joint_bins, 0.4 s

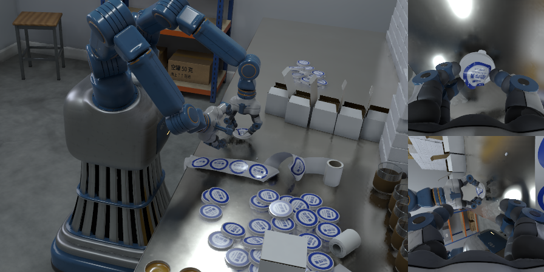R joints 56 31 23 114 47 51 40, 437 -245 117, 38 82 -44, -19 -39 -90, 70, tips 0 -47 115, 15 45 117, -15 45 117. L joints -63 77 -59 87 50 57 168, 478 -77 37, 0 0 -100, 99 -14 0, 42, tips 0 33 115, 15 -32 117, -16 -31 117. Torso joints 68. Camera 639 -1519 803, -17 85 -49, 97 23 6

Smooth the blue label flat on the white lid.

128 128 128 128 128 128 128 156 128 128 128 128 128 128 128 128 128 129 129 129 129 129 126 127 61 128 128 128 128 128 128 128 128 128 128
